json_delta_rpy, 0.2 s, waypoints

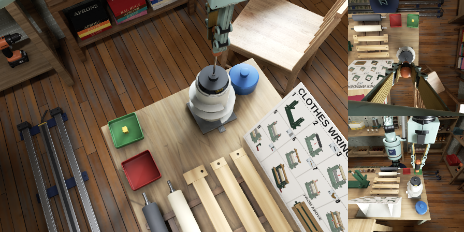R 852 348 430, 0 0 -100, 16 99 0, 31. Camera 599 -61 1034, 10 40 -91, 90 -42 -8

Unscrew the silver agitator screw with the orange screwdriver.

{"arm": {"position": {"x": 0.9, "y": 1.8, "z": -2.0}, "rotation": {"roll": -0.3, "pitch": -0.2, "yaw": 38.4}, "grip": 0.00}}
